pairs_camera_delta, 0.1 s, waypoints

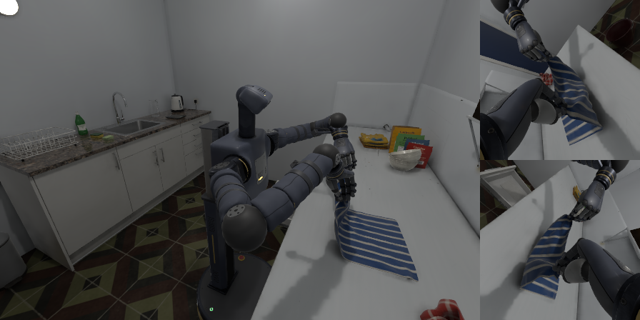R 339 130 738, 31 92 26, 51 -39 77, 0, tips 12 48 122, 21 46 124, 3 53 127, -13 47 121, -27 49 110. L 438 46 921, 31 92 25, 37 -36 86, 0, tips 15 -42 124, 22 -53 126, 2 -46 125, -12 -47 122, -28 -49 109. Base. Camera 1525, -1 -91 -41

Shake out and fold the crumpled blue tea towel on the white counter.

R: position x=-12 y=+8 z=+8 rotation rx=+0.4 ry=-0.4 rz=+0.8 grip=+1 thumb thumb_x=+8 thumb_y=+32 thumb_z=-20 index index_x=-3 index_y=-19 index_z=-10 middle middle_x=+2 middle_y=-15 middle_z=-8 ring ring_x=+0 ring_y=+0 ring_z=+0 little little_x=+0 little_y=+0 little_z=+0 | L: position x=-12 y=+7 z=+10 rotation rx=+0.8 ry=-0.4 rz=+1.0 thumb thumb_x=+5 thumb_y=-38 thumb_z=-22 index index_x=-5 index_y=+27 index_z=-13 middle middle_x=+3 middle_y=+10 middle_z=-6 ring ring_x=+0 ring_y=-1 ring_z=+0 little little_x=+0 little_y=-1 little_z=+0
